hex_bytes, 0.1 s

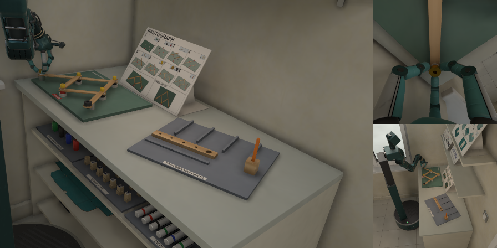R -580 550 1557, 0 100 0, -47 0 -88, 27, tips 0 -22 152, 19 11 152, -19 11 152. Base. Camera 1393, 5 43 90, 99 -12 0

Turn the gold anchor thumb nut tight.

8008008007FE8025DACF480080080080080080080F7F9805800800800
